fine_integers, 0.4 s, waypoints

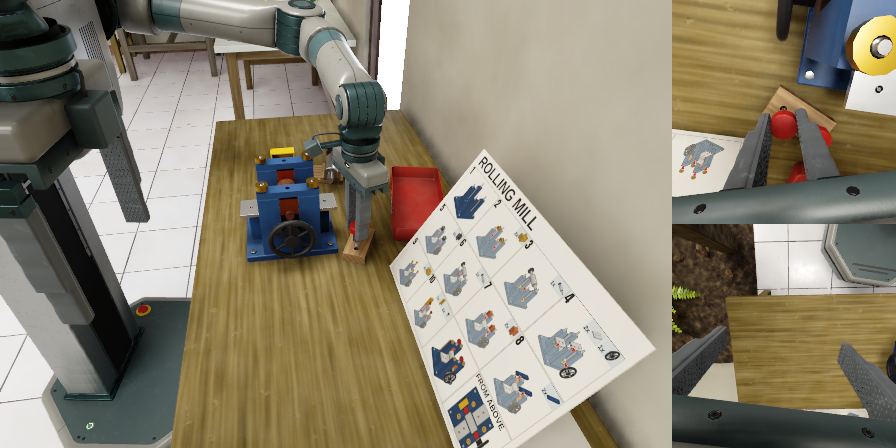R 368 -477 1139, 0 0 -100, 0 100 0, 128. L 622 -103 874, 0 0 -100, -44 90 0, 28. Base. Camera 593 -789 1424, -1 79 -62, 100 2 0
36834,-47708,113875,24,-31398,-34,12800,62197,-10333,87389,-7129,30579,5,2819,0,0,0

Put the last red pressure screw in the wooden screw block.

36839,-47777,113831,28,-31396,-31,12800,62197,-10333,86589,-7129,30581,5,1856,-44,70,1
